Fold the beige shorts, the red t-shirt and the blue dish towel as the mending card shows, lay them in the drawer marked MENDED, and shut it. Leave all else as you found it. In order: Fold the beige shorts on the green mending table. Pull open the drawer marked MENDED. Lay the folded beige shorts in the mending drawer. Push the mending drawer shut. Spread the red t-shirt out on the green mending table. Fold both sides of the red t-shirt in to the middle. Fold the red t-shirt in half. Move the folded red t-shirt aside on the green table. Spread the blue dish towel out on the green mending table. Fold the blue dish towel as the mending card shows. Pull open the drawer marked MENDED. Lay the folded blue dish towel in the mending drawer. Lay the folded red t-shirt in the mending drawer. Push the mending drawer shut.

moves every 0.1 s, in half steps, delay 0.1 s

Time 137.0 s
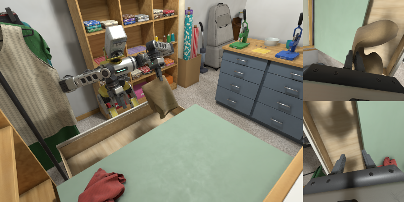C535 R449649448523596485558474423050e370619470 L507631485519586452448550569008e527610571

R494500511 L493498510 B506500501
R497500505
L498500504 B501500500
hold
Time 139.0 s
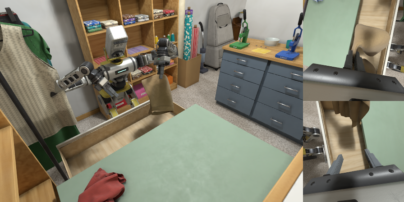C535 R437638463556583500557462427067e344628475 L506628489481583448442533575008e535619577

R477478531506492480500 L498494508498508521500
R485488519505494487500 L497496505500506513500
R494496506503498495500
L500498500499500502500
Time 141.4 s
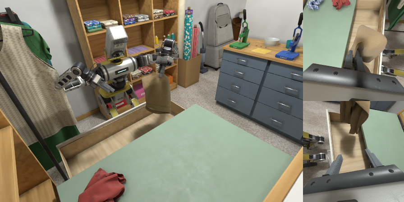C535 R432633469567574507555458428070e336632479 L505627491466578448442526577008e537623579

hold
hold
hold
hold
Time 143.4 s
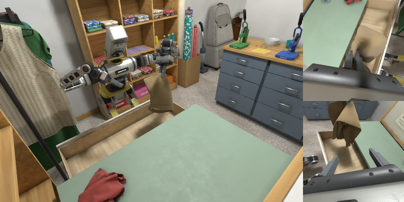C535 R448629477582557495527454416093e338630478 L508628494477578442427526563008e539623585

R541496525506518480506 L509500509500484500500
R541496525506518480500 L510500510499482502500
R541498525506518480505 L511502508499482502500
R540498524506518480500 L510502507500484500500
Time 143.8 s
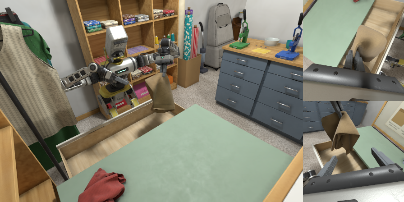C535 R458629483588544483506455411110e344627475 L511629496485578439419526552008e540622588

R538498523505518482500 L510502507500484500500
R537500524504516484500
R539502525505512487500 L504500502500496500500
R538504523504510488500
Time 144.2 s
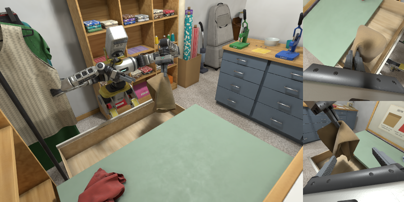C535 R467629488591534474490458410110e355625471 L512630497491578438415526545008e540622590

R537506524503510490500
R537510524503510490500e564486487
R537510524503510490500
R535510523504510488500
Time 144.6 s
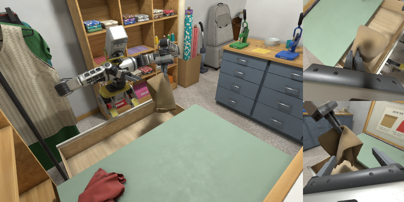C535 R474630493591529469481461410110e365623468 L513630497491578438415526545008e540622589

R532512522503510490500
R519508515501506494500
hold
hold
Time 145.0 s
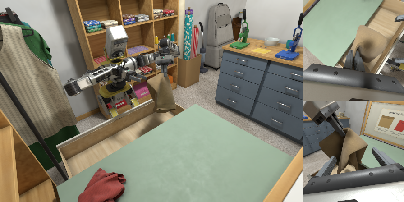C535 R480632497590523464473464410110e379622467 L513630497491578438415526545008e540622589

hold
hold
hold
hold
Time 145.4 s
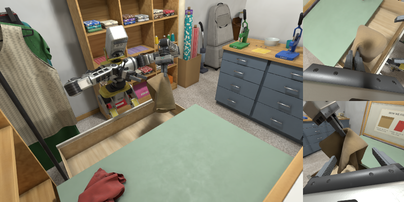C535 R480632497590523464473465410110e379623467 L512630497491578438415526545008e540622589

hold
hold
hold
hold
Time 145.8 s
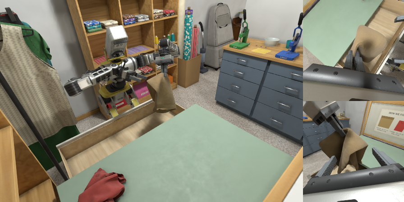C535 R480632497590523464473465410110e379623467 L512630497491578438415526545008e540622589

hold
hold
R499502502
hold
R503502499
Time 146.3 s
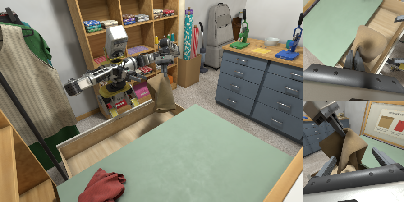C535 R480632497590523464473465410110e379623467 L512630497491578438415526545008e540622589

R524508490
R545516479
R554518477
R547516480e530508500
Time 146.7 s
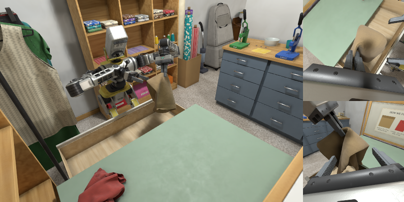C535 R485634495590523464473465410110e382624466 L512630497491578438415526545008e540622589

R538512484
R530508487
R522508489
R513506493
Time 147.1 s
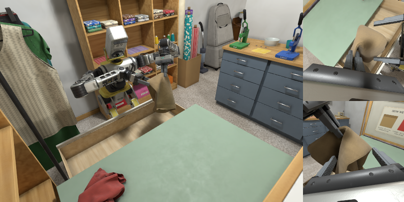C535 R493637491590523464473465410110e387626466 L513630497491578438415526545008e540622589

hold
hold
R500498500500500500470
hold
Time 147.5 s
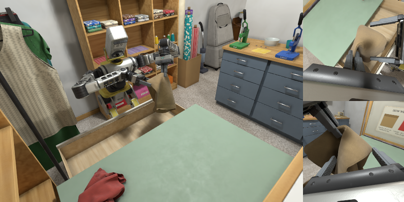C535 R495638490590523464473464410110e388627466 L512630497491578438415526545008e540622589

R502500501
hold
R500500500
R498500499500500500490
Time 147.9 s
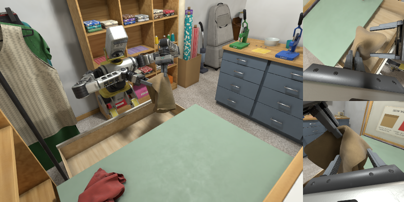C535 R495638490590523464473465410080e389627466 L512630497491578438415526545008e540622589

R500500500500500500490
R500500500500500500490
R500500500500500500490
R500500500500500500493
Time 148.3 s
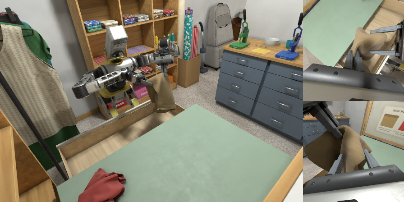C535 R495638490590523464473465410060e389627466 L513630497491578438415526545008e540622589

hold
hold
hold
R500500500500500500490
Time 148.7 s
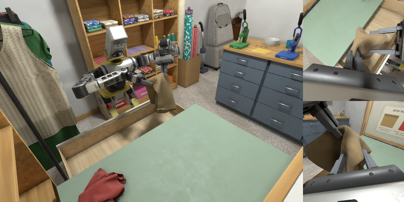C535 R495638490590523464473465410053e389627466 L512630497491578438415526545008e540622589

R500500500500500500490
R500500500500500500490
hold
R500500500500500500497
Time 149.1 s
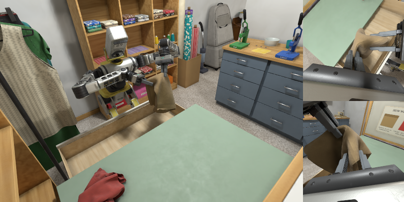C535 R495638490590523464473465410033e389627466 L512630497491578438415526545008e540622589

hold
R500500500500500500490
R500500500500500500490
R500500500500500500494
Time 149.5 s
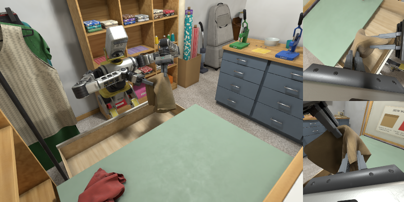C535 R496638490590523464473465410020e389627466 L512630497491578438415526545008e540622589

hold
R500500500500500500493
R500500500500500500493
hold
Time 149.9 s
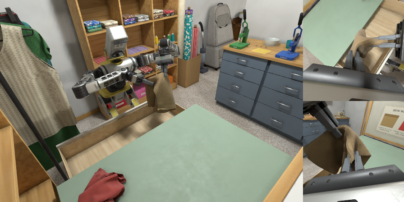C535 R496638490590523464473465410009e389627466 L512630497491578438415526545008e540622589

hold
hold
hold
hold
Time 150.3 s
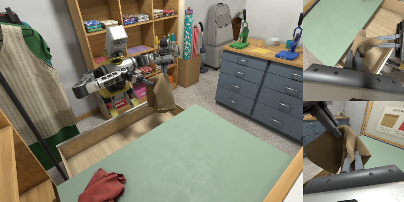C535 R496638490590523464473465410009e389627466 L512630497491578438415526545008e540622589

hold
hold
hold
hold
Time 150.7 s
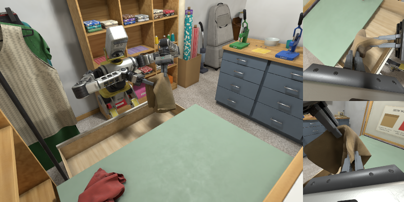C535 R496638490590523464473465410009e389627466 L512630497491578438415526545008e540622589

hold
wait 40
R496498500499498511500 L496504500496504503500
R494496499499494522500 L493510501494508506500
R491494500498492529500 L492512502493510508500
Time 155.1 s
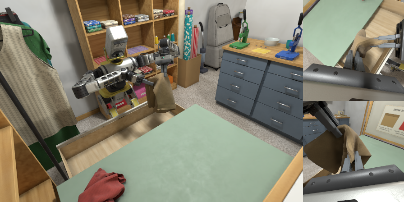C535 R495638490590526464475464410009e388626466 L512630497490578438415526546008e540622590

R491494500498492529500 L492512502495510509500
R493494501498492529500 L490512501495510509500
R493494501498492529500e498460512 L490512501493510508500
R493494501498492529500 L491512500493510508500
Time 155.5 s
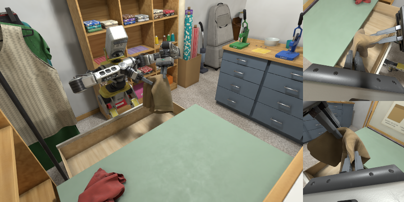C535 R494637490584544469488459410009e386618468 L510633497481574436417523551008e541627592

R493496501499492527500 L490512501495510509500
R493496501499492527500 L490514501495510509500
R491494500498494529500 L492512502493510508500
R493494501496494528500 L493512501493510508500
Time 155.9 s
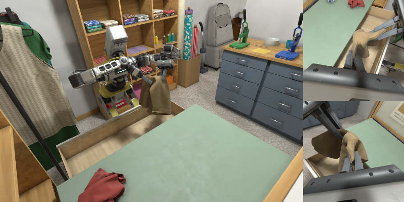C535 R492636490575560473502457410009e387612471 L508636497472570435420520556008e543631594

R493496501498492529500 L491512500493510508500
R494496499498492529500 L491512500495510509500
R493494501498492529500 L490512501495510509500
R493494501499492527500 L490514501495510509500
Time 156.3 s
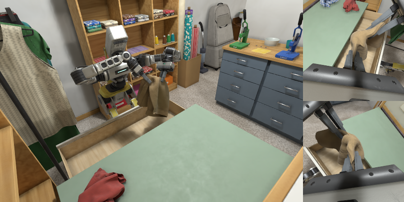C535 R490635490560576476518458411009e393606474 L506639497462565434423518562008e543636596

R491494500499492527500 L490512501493510508500
R491496500498492529500 L491512500494512506500
R493496501498492529500 L493512501494510506500
R493496501496492528500 L492514502495510509500
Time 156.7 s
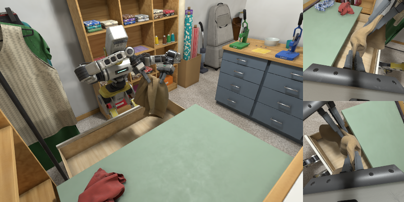C535 R488634490547586479530462413009e397604477 L505641497455561435427517566008e544639597

R493494501497492526500 L490514501495510509500
R493494501499494527500 L491512500493510508500
R491496500498494529500 L491512500493510508500
R491494500498492529500 L493514501495510509500
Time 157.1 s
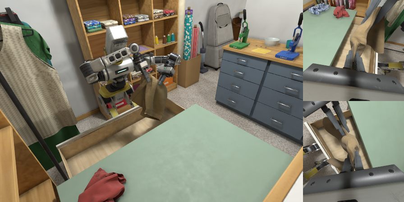C535 R487633490527594480543469415009e406601482 L503645498446555436431515571008e544644598

R493494501498492529500 L492512502495510509500
R494494499498492529500 L490512501493510508500
R493496501496492528500e531482535 L490514501494510506500
R491496500499492527500e528478540 L491514500496512507500e498512499
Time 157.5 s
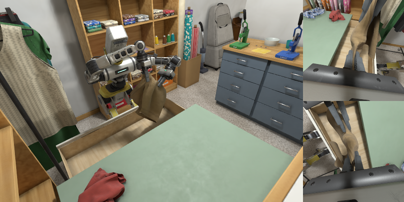C535 R485632490508598480554478419009e414599488 L501647498438549438436515575008e544648598

R491494500497494526500e527480539 L491512500496510507500
R496494500499496515500e519490524 L496508500497506505500
hold
hold
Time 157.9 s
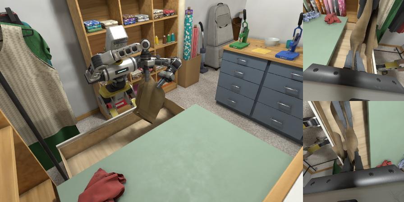C535 R484631490495598478560486421009e417596493 L500649498433545441440514579008e543649598

R500498500500500500500
hold
hold
hold
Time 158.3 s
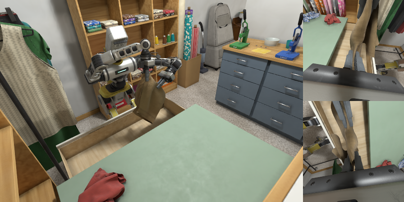C535 R484631490495598479560486421009e418596493 L500649498433544441440514579008e543650598

hold
hold
hold
hold
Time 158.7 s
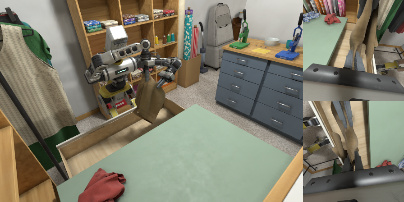C535 R484631490495598479560486421009e418596493 L500650498433545441440514579008e543649598

hold
hold
hold
hold
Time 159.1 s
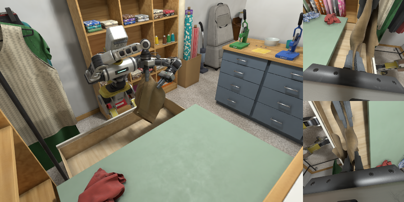C535 R484631490495598479560486421009e418596493 L500650498433545441440514579008e543649598

hold
hold
hold
L496504498500500500511
L492508493501500498528
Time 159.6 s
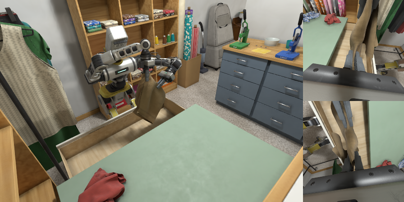C535 R484631490495598479560486421009e418596493 L499650498433544441440514579011e543650598

L490510493
L490506493
hold
hold
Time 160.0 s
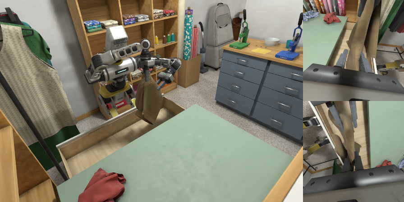C535 R484631490495598479560486421009e418596493 L498651496433545441440514579036e543650596

L500500500
hold
hold
hold
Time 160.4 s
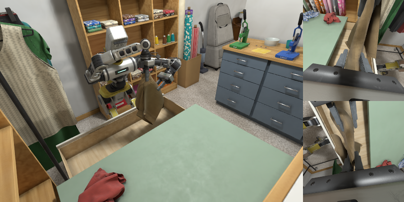C535 R484631490495598479560486421009e418596493 L498651496433545441440514579036e543650596

hold
hold
hold
hold
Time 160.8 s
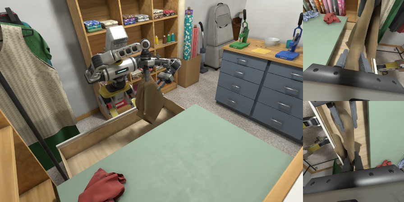C535 R484631490495598479560486421009e418596493 L498651496433545441440514579036e543650596

hold
hold
hold
hold
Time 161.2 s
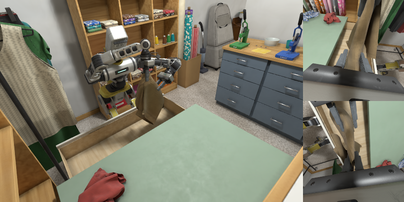C535 R484631490495598479560486421009e418596493 L498651496433545441440514579036e543650596

hold
hold
hold
hold
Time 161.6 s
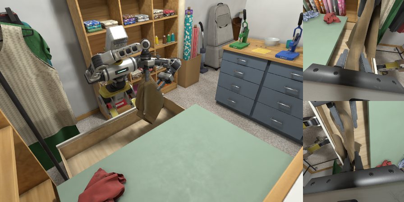C535 R484631490495598479560486421009e418596493 L498651496433545441440514579036e543650596

hold
hold
hold
hold
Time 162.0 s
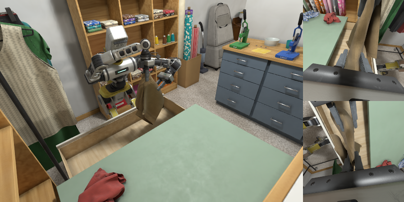C535 R484631490495598479560486421009e418596493 L498651496433545441440514579036e543650596

hold
hold
hold
hold
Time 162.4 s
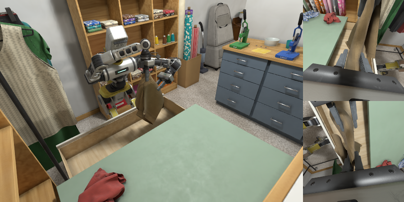C535 R484631490495598479560486421009e418596493 L498651496433545441440514579036e543650596

hold
hold
L508524507500500500507
L517546514500500500514
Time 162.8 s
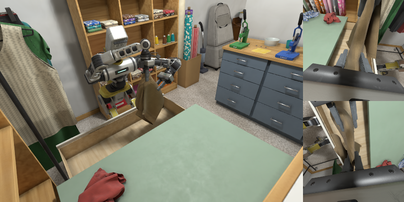C535 R484631490495598479560486421009e418596493 L498652496433545441440514579036e543650596

L523556517
L521552516500500500507
L519550515
L518548512499502502500
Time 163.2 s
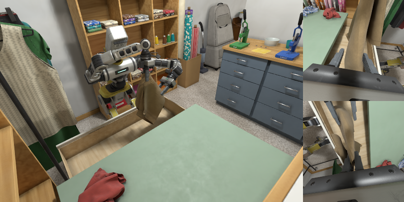C535 R484631490495598479560486421009e418596493 L503664500433545441440514579057e543656603

L518546512499502506500
L518544512498500512500
L517542514497500514500
L516540513496502516500
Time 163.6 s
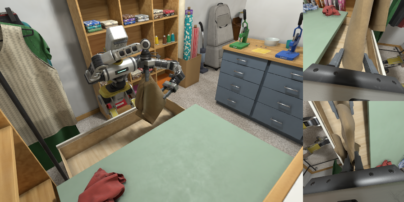C535 R484631490495598479560486421009e418596493 L507674503429539441440511579057e542661607

L515538510496502516500
L513538509497502514500
L513536509497502514500
L513532509499500515500
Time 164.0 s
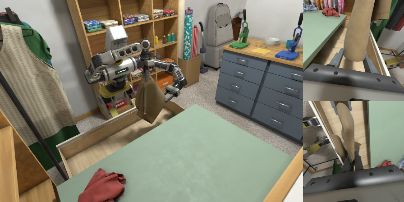C535 R484631490495598479560486421009e418596493 L509681505425530441440507579057e540666608

L508520507499500511500
hold
hold
hold
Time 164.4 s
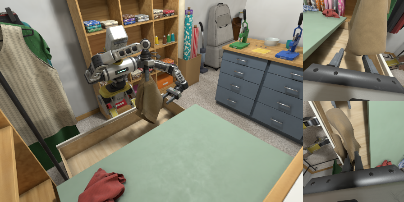C535 R484631490495598479560486421009e418596493 L511685506423525441440504580057e539669609

hold
hold
hold
hold
